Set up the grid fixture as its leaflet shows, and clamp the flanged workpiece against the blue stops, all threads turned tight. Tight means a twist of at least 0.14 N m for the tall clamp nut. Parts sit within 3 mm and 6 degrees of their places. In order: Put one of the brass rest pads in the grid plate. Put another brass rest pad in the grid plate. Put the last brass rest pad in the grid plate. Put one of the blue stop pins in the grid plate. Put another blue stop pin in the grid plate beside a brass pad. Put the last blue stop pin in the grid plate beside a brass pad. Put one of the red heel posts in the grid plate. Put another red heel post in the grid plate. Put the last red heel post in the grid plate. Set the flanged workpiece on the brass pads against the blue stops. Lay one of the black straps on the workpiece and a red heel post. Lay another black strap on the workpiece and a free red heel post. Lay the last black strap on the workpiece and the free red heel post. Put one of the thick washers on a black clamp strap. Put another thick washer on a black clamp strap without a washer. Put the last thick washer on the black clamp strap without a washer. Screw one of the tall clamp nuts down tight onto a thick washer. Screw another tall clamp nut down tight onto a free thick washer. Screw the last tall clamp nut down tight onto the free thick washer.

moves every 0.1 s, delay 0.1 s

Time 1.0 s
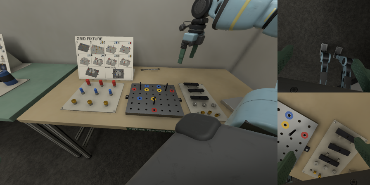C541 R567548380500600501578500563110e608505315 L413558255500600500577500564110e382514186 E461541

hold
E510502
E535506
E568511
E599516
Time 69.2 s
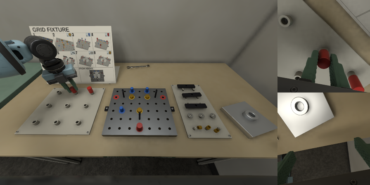C548 R631562279500600500600500500110e639509202 L413588338500600500587500550021e374525271 E500548

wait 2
Le498509500
Le497515500
Le497515500
Re500500499 Le498515500
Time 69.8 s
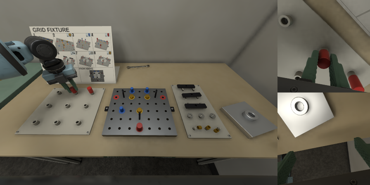C548 R631562279500600500600500500110e640509202 L413588338500600500587500550021e374528271 E500548

L500495500
L500486500
L500474500
L500463499
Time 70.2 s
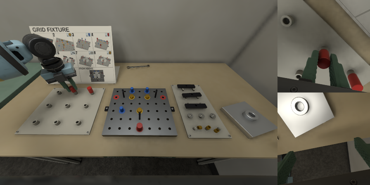C548 R631562279500600500600500500110e640509202 L413585338500600500587500550021e373531271 E500548

L506460499
L517462499
L531472498
L545486496
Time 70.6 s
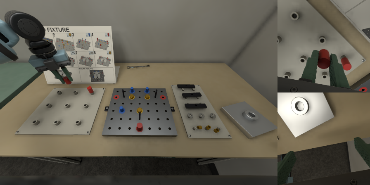C548 R631562279500600500600500500110e640509202 L416569337500600500587500550021e376526273 E500548

L555497496e523491520
L556501496
L556500495
L557500495
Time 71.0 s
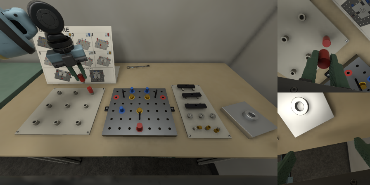C548 R631562279500600500600500500110e640509202 L438566336499600500587500550021e385522281 E500548

L556500496
L556499496e536492519
L556499495
L556499495
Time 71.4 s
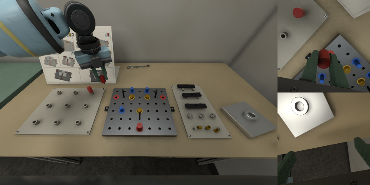C548 R631562279500600500600500500110e640509202 L462566334500600500587500550021e399520290 E500548

L557501496
L557500496e547496513
L556500495e547494509
L555499495
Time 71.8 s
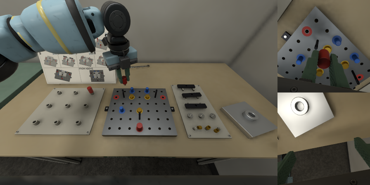C548 R631562279500600500600500500110e640509202 L490566332500600500587500550021e424518297 E500548

L556499495
L556500496499500500500
L555501496
L554503496e553500492
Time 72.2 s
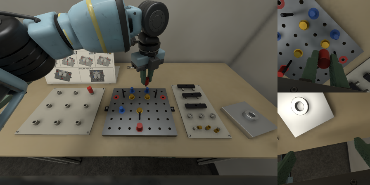C548 R631562279500600500600500500110e640509202 L511566330499600500586501550021e441518299 E500548

L543508496e542503492
L527516498
L514523500
L505526501
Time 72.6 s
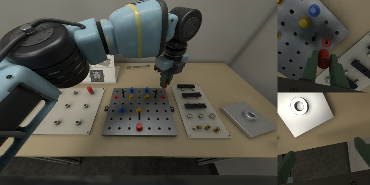C548 R631562279500600500600500500110e639509203 L529570328499600500587501550021e460520296 E500548

L501526500
L500524500
L499517500
L499508500500500499500
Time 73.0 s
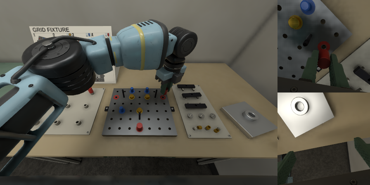C548 R631562279500600500600500500110e640509202 L531581328499600500587501550021e461527297 E500548

hold
hold
hold
L500502500
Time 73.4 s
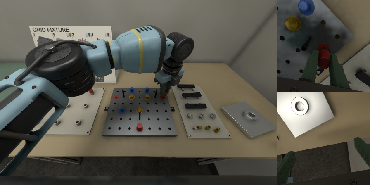C548 R631562279500600500600500500110e640509202 L531583328500600500587500550021e460528297 E500548

L500505500
L500508500
L500508500
L500509500
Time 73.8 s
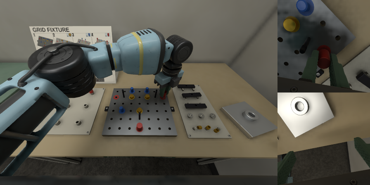C548 R631562279500600500600500500110e640509202 L531585328500600500587500550021e460529298 E500548

L500509500
hold
L500501500
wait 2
L500501500500500500510
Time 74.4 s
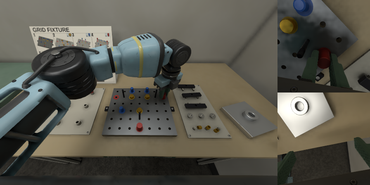C548 R631562279500600500600500500110e640509203 L531588328500600500587500550021e460531298 E500548

L500501500500500500508
hold
hold
L500494500
